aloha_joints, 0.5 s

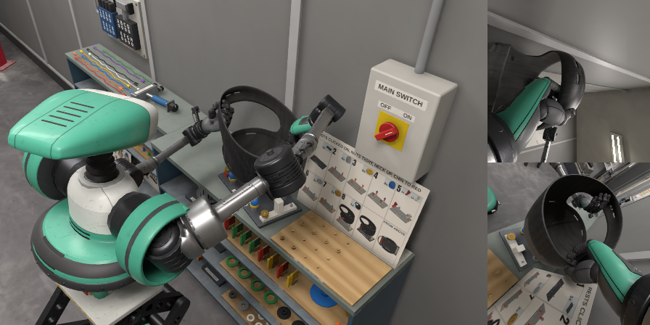R joints 120 22 -126 47 -25 68 86, 667 -148 270, 29 -4 -96, -12 99 -8, 1, tips 15 51 121, 22 65 125, 4 69 125, -12 78 121, -29 59 108. L joints 46 10 -2 53 144 -79 41, 610 170 333, -28 -36 89, -75 66 2, 5, tips 14 -38 124, 20 -60 125, 4 -57 124, -12 -53 119, -27 -60 109. Torso joints 233. Base. Camera -293 -746 1095, 58 52 -62, 67 -75 0
[0.797, 0.174, -0.042, 0.925, 2.517, -1.383, 0.720, 0.05, 0.014, -0.038, 0.124, 0.020, -0.060, 0.125, 0.004, -0.057, 0.124, -0.012, -0.053, 0.119, -0.027, -0.060, 0.109, 2.094, 0.393, -2.204, 0.820, -0.428, 1.188, 1.496, 0.01, 0.015, 0.051, 0.121, 0.022, 0.065, 0.125, 0.004, 0.069, 0.125, -0.012, 0.078, 0.121, -0.029, 0.059, 0.108, 0.233, 0.000, 0.000, 0.000]

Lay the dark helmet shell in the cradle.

[0.832, 0.139, -0.015, 0.768, 2.560, -1.480, 0.668, 0.00, 0.015, -0.071, 0.108, 0.020, -0.034, 0.114, 0.004, -0.054, 0.122, -0.011, -0.048, 0.116, -0.027, -0.060, 0.109, 2.097, 0.338, -2.182, 0.788, -0.531, 1.230, 1.577, 0.00, 0.020, 0.078, 0.105, 0.020, 0.045, 0.117, 0.004, 0.059, 0.121, -0.012, 0.071, 0.121, -0.023, 0.065, 0.108, 0.234, 0.000, 0.000, 0.000]
